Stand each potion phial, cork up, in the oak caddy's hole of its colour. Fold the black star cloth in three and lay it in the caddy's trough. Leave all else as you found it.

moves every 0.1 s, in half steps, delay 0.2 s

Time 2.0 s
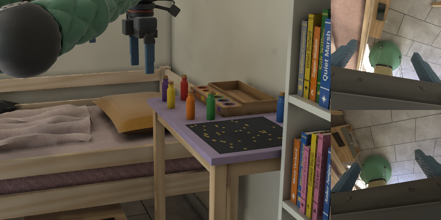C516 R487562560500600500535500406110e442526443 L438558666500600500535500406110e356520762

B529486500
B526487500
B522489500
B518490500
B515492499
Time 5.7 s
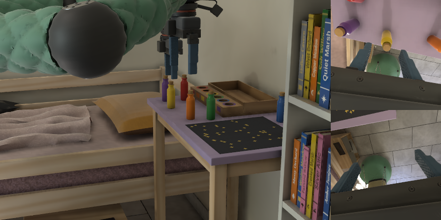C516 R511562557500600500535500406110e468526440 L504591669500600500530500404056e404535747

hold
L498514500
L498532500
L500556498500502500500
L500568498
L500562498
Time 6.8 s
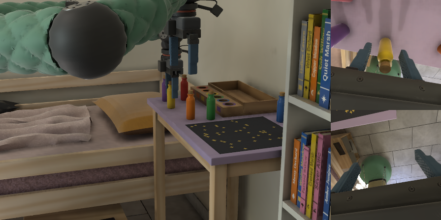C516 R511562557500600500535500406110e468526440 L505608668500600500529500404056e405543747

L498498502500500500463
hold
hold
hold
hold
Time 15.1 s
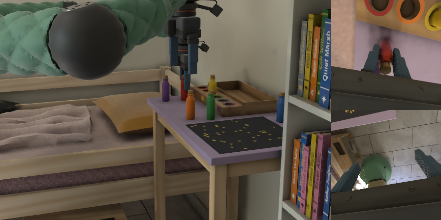C516 R511562557500600500535500406110e468526440 L518608695500600500529500404027e402544749

L498476500500500500490
L500452502
L501424506
L521422518e524470482
L549440538e539476469
L566472550e545492462
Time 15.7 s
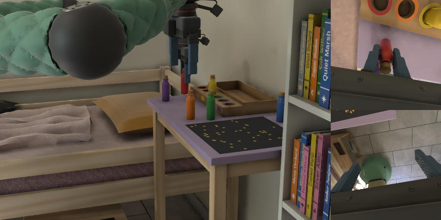C516 R511562557500600500535500406110e468526440 L518599696500600500529500404026e402540749

L568494552e550506458
L553504543
L530516527
L513514513
hold
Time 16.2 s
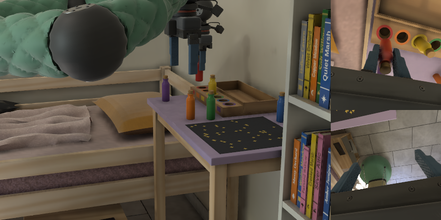C516 R511562557500600500535500406110e468527440 L533593707499600500529500404026e410537742

hold
hold
hold
Re507496507 L498510500e515506491
L498524500
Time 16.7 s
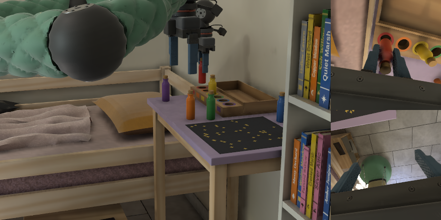C516 R510562557500600500535500406110e468527440 L535595708500600500529500404026e412538741

L498532500
L496540502
L498536502
L498530502
L498514500
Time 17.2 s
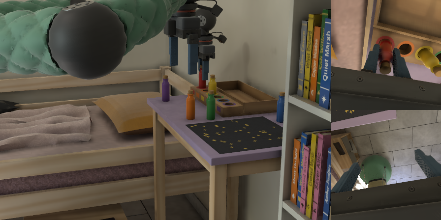C516 R511562557500600500535500406110e468526440 L535603708500600500529500404026e412540741

hold
hold
hold
L496500502498502500510
hold
L496500500500500500500
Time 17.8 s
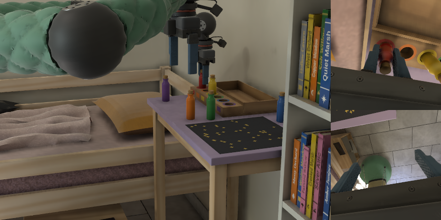C516 R510562557500600500535500406110e468526440 L535606708500600500529500404026e412543741

L498496500
L498492500
L498480502
L496462502e513486489
L496430500e513472489
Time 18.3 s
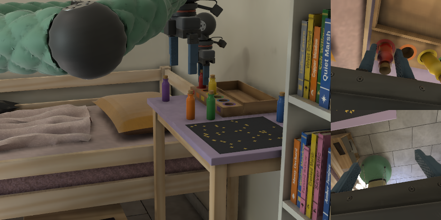C516 R511562557500600500535500406110e468526440 L535606708500600500529500404036e412543741

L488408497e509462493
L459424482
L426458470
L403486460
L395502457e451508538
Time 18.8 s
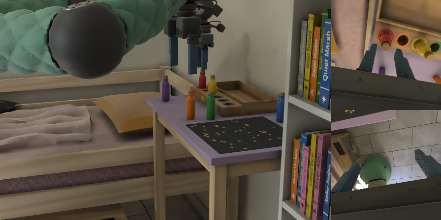C516 R511562557500600500535500406110e468526440 L532590707500600500529500404036e409534743

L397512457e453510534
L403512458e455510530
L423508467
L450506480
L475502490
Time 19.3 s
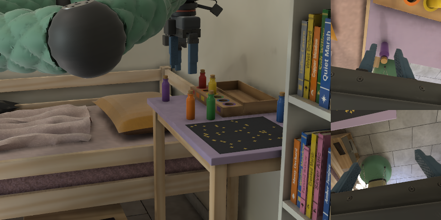C516 R511562557500600500535500406110e468526440 L507590695501600500529500404036e394535754

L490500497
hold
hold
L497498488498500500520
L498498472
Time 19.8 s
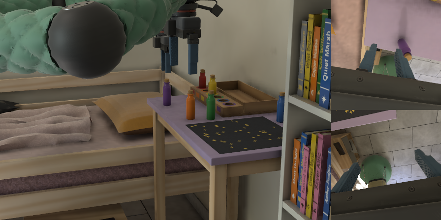C516 R511562557500600500535500406110e468526440 L500591693500600500529500404036e390535756

L500498450500502500500
L501496436e545500472
L501496442
L500496458
L498500482
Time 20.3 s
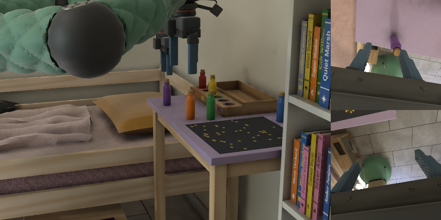C516 R511562557500600500535500406110e468525440 L501591683500600500528500404056e395536754

hold
hold
hold
L498512500
L500532500
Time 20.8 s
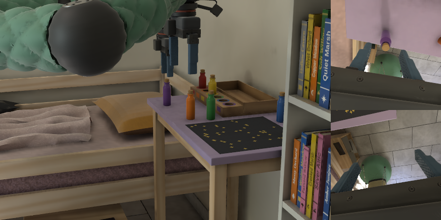C516 R511562557500600500535500406110e468525440 L501591678500600500528500404056e398535752

L498556502
L498568502
L498560502
L498542502e506522495
L498518502
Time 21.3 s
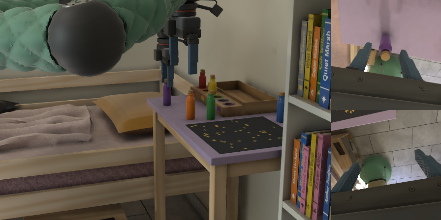C516 R511562557500600500535500406110e468525440 L501601678500600500528500404056e398541752

L498504500
hold
hold
L498498502500500498463
hold
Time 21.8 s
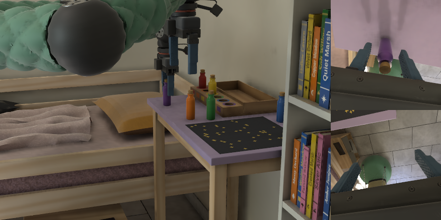C516 R510562557500600500535500406110e468525440 L502607678500600500528500404056e398543751

L496496502500500500500
hold
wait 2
L498494500
L498482500500500500490
L498462500
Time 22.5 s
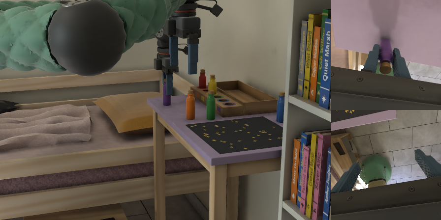C516 R511562557500600500535500406110e468525440 L501607678500600500528500404027e398543752

L504432498
L515414491e525466484
L545432472e554472460
L574462456e580490439
L593488444e593502422
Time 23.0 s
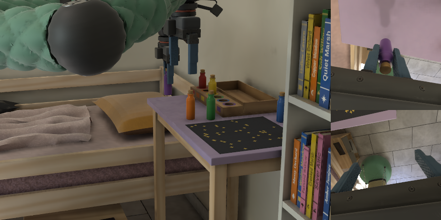C516 R510562557500600500535500406110e467525440 L503596677500600500528500404027e400538751

L595496444e589506419
L591498446e584506415
L591494446e584504409
L593496444e585510401
L593494446e579504396
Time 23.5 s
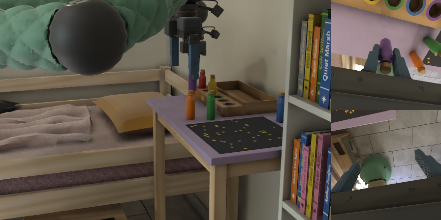C516 R511562557500600500535500406110e468525440 L526591664499600500528500404027e419535734

L580502453
L568506460
L546508474
L525518486
L508514497
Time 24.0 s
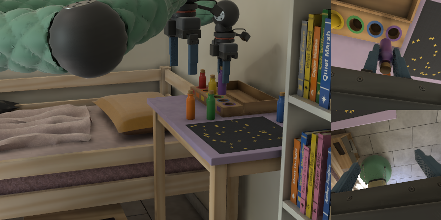C516 R511562557500600500535500406110e468525440 L549592650499600500528500404027e437536711

hold
L498496502
hold
L498498500
L498506502
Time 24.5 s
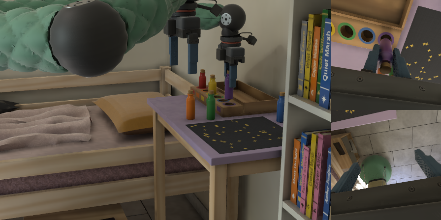C516 R510562557500600500535500406110e468525440 L552594648500600500528500404027e439537708

L498514502
L498522500
L498526500
L498528502
L498526502e508520483
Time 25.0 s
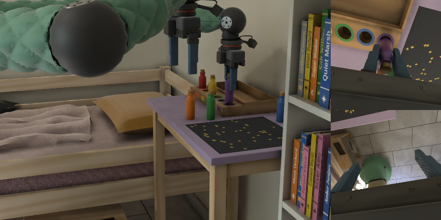C516 R511562557500600500535500406110e468525440 L553598648500600500528500404027e439539707

L498524500e512516479
L498518500
L496510500
hold
L498498502
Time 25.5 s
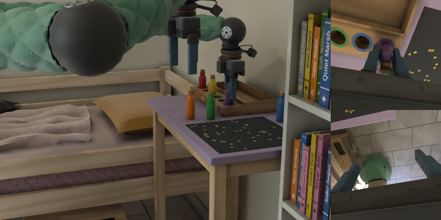C516 R510562557500600500535500406110e468525440 L553605648500600500528500404027e439542707

L498498502
L498498502500500500510
hold
hold
hold
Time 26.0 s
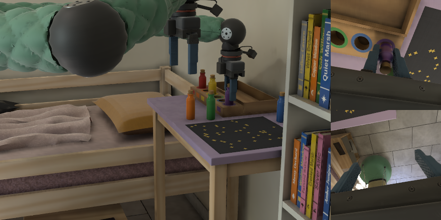C516 R510562557500600500535500406110e468525440 L553606648500600500528500404027e439543707

L496494500
L496480500
L498464502
L498436502
L500416498500500498500e512468483
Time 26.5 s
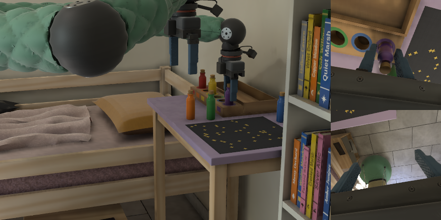C516 R511562557500600500535500406110e468525440 L553605648500600500528500404037e439542707

L518422481503500492500e519464464
L539446463505500484500
L555478448508500477500
L563492445509500469500
L561504445509500465500
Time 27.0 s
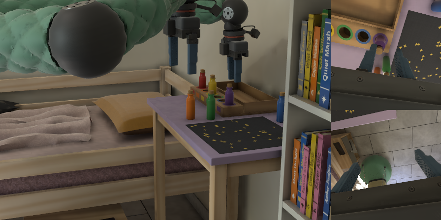C516 R510562557500600500535500406110e468526440 L557589644505600502528500404037e441534703

L563504443509500463500e527508440
L563502443509500463500e528506436
L561500443509500463500e528510434
L548504456509500471500e523514440
L533500469506500478500e518510451
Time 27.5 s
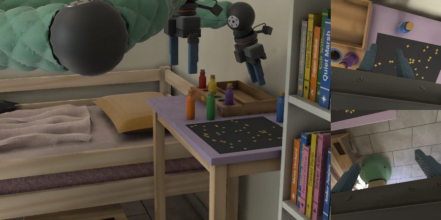C516 R511562557500600500535500406110e468524440 L574588630534594510528500404037e447532692

L515498489e511516469
L502494496501500494500
hold
L496496502
R498498500
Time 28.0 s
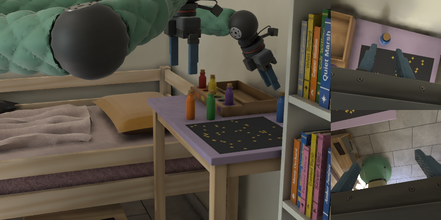C516 R511562557500600500535500406110e468526440 L582589623548587514529500404037e449532685

hold
L500504502500500500520
L506512504
L515526507
L523542510
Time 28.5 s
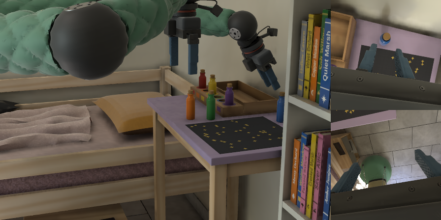C516 R511562557500600500535500406110e468526440 L582590623549586514528500404043e449532685

L529556511500500502500
L531558511
L527546510e515544443
L517534510e512534453
L510516505e510526459
